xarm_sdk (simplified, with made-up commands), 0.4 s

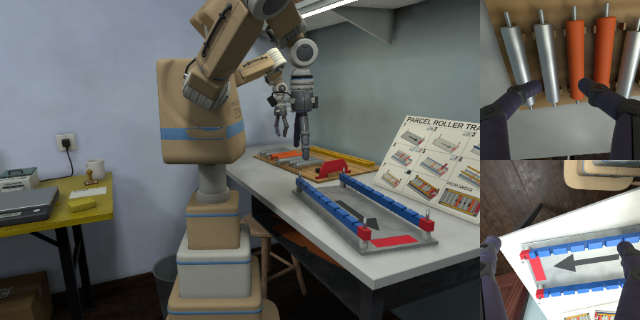R 269 -276 246, 0 0 -100, 0 100 0, 126, tips 0 -74 146, 0 74 147. L 314 610 132, 3 -7 -100, 41 -91 8, 40, tips 0 28 146, 0 -28 146. Base. Camera 129 -1114 428, -2 97 -24, 100 2 -3
right.set_servo_cartesian([268.9, -275.8, 245.6, 179.9, 0.0, 179.9])
right.set_gripper_position(850)
right.move_thumb(0.0, -74.4, 146.1)
right.move_index(0.0, 73.7, 146.7)
left.set_servo_cartesian([313.6, 610.4, 131.6, 175.5, 0.0, 24.5])
left.set_gripper_position(269)
left.move_thumb(0.0, 28.4, 145.9)
left.move_index(0.0, -28.1, 146.1)
base.move(0.0, 0.0, 0.0)

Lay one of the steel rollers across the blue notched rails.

right.set_servo_cartesian([269.5, -275.5, 245.5, 180.0, 0.0, 179.9])
right.move_index(0.0, 73.6, 146.8)
left.set_servo_cartesian([314.1, 610.6, 131.1, 175.5, 0.1, 24.5])
left.move_thumb(0.0, 28.1, 145.9)
left.move_index(0.0, -27.7, 146.0)
base.move(-8.0, 35.9, 2.4)
